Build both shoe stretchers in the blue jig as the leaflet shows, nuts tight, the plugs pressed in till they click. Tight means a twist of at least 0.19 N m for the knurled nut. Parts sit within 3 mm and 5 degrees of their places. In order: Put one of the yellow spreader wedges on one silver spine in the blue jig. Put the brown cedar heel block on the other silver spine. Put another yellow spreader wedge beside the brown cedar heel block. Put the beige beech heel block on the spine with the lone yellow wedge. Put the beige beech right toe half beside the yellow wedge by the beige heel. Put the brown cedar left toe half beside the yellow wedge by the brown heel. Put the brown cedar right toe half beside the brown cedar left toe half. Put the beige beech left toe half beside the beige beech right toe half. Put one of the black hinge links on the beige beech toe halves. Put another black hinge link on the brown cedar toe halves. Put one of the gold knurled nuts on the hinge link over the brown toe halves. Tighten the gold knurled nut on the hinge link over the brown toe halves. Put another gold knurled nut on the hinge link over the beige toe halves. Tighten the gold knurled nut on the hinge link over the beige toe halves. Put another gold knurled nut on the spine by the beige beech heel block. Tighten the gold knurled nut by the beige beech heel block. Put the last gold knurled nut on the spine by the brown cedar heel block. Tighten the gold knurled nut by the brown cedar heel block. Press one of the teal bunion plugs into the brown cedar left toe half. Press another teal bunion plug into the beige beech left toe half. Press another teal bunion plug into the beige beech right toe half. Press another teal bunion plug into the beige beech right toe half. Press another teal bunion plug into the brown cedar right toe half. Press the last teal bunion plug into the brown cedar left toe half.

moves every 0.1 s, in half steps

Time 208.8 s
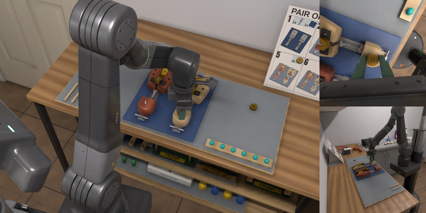C551 R516730434500600500515500401030e472604388

R500500500500390500500
R499498499500392500500
R499498499500392500500
R499500499500392500500
R499500499500392500500
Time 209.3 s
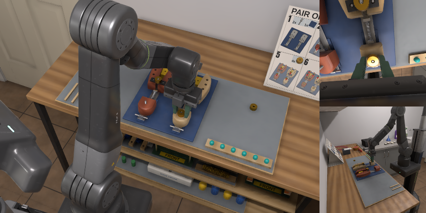C551 R516730434500600500593500464030e472604389

R500500497500390500500
R500498497500390500500
R500498500499392499500
R500498500500392500500
R499500499500390500500
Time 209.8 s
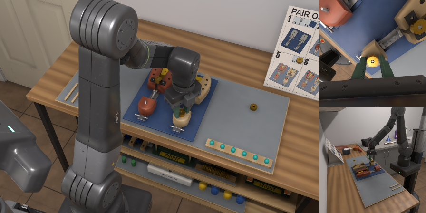C551 R516730434500600500578501562030e472604389

R499500499501390499500
R499500499500392500500
R499498499500392500500
R500498500500392500500
R499500499500392500500
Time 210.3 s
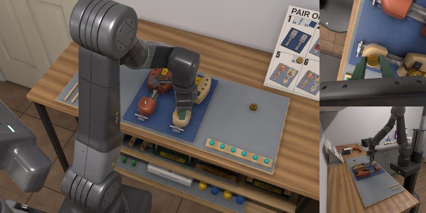C551 R516730434500600500485500599030e472604389

R499500499500390500500
R499498499500398500500
R499498499500438500500
hold
hold
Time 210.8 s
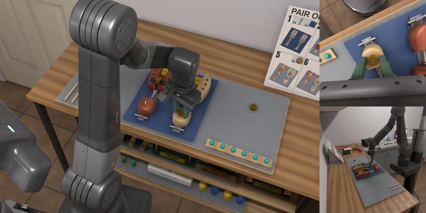C551 R516730434500600500425500566030e472604389

R500500500500500500470
hold
hold
hold
hold
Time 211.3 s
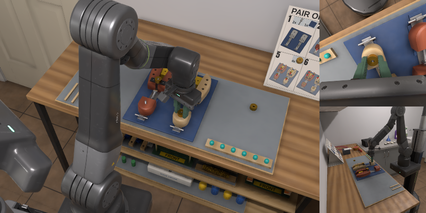C551 R516730434500600500425500566024e472604389

hold
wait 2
R499498499500546500500
R499498499501592499500
R499498499501608499500
R499498499500608500500
